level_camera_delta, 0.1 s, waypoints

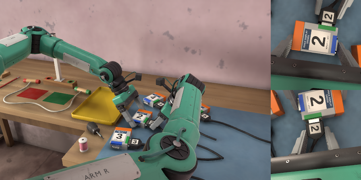R 79 521 737, -50 84 22, 41 0 91, 39. L 13 526 784, 52 83 -23, -40 0 -92, 96. Camera 544, 0 46 89, 100 0 0

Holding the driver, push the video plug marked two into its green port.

R491503504500500501489 L502504499500500500488
